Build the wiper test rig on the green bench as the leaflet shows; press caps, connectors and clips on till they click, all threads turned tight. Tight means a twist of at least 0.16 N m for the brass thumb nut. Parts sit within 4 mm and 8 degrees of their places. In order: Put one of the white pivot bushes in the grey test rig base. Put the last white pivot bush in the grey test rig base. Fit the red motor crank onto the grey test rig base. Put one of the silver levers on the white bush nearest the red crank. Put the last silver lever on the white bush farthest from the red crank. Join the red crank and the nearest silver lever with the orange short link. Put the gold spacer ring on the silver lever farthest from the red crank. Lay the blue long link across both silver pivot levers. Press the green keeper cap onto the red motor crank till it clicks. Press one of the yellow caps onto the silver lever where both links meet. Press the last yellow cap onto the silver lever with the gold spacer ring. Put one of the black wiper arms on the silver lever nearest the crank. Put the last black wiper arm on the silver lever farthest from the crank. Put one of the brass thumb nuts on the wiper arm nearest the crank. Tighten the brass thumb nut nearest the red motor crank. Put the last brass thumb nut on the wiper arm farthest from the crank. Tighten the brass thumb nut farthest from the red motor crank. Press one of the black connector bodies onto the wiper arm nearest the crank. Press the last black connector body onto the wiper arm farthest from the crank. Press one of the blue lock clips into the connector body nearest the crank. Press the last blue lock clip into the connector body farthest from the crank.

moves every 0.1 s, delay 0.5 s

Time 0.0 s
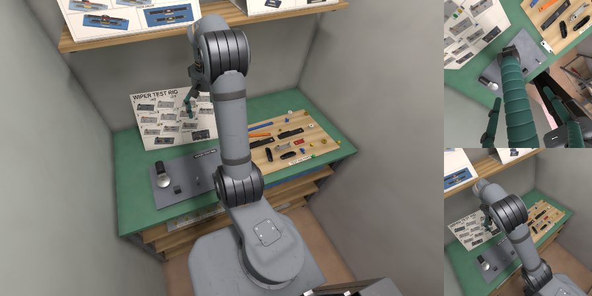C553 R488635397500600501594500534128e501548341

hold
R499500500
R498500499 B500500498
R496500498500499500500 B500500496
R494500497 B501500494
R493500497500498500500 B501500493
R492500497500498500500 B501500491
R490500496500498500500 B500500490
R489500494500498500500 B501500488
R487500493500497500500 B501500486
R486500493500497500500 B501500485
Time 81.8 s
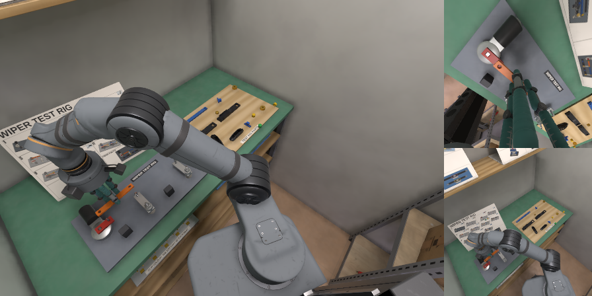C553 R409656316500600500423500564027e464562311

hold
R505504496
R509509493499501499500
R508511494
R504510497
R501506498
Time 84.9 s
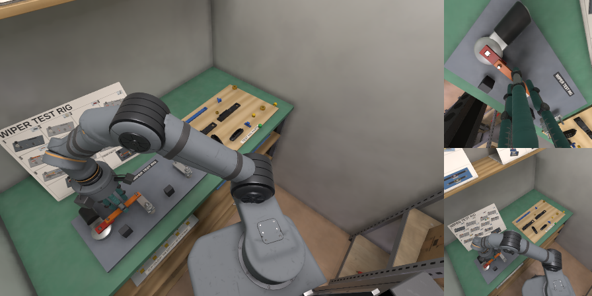C553 R413663314500600499424501565038e466562312

R530500545502511503500
R529500545502510502500
R529500546502510502500
R529500546502511503500
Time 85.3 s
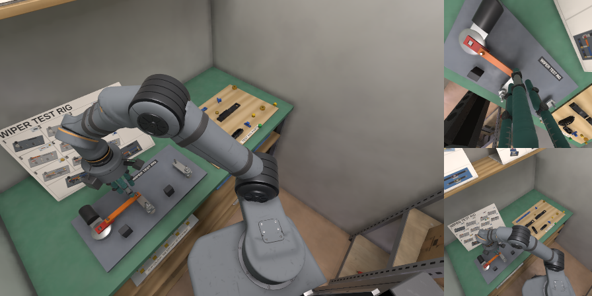C553 R422656329496600502434496575034e479556319

R529500546502511504500e527501517
R530500545502510503500e525503517
R530500546502510503500
R529500546502511504500
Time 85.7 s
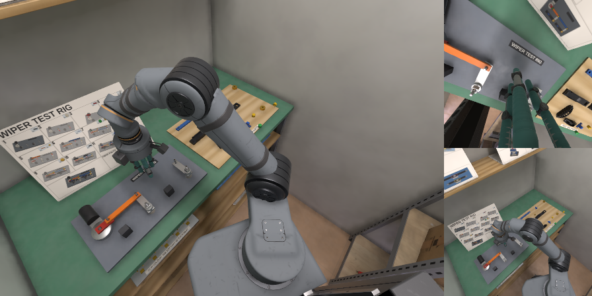C553 R433656346492600505446491584034e487555325

R530501546501511504500
R530500545501510504500
R530500546501510504500
R530500546501510504500
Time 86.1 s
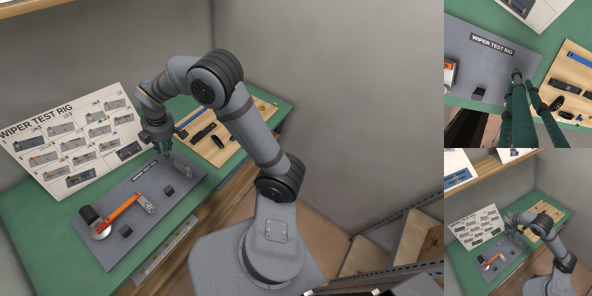C553 R446656366489599509460487591034e498555332

R529501545501510504500
R530500546502511504500
R530500546501511504500
R529500546501510505500
